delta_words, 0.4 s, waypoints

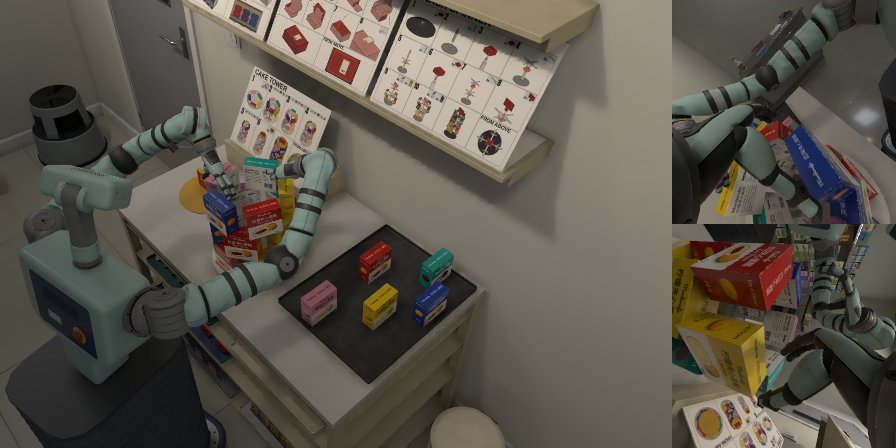R -141 1066 1326, -9 66 75, -99 1 -13, 61, tips 12 2 105, 17 76 106, 3 76 106. L -330 1058 1245, -1 100 -4, -69 2 73, 81, tips 13 27 93, 18 -105 94, 4 -105 95. Base. Camera 1417, 1 69 72, 100 -1 0

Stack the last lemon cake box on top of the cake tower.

R right 63 near 59 tipnear 6 cw 26 tipleft 1 open 1t500500500i500500500m500500500 L right 0t500500500i500500500m500499500
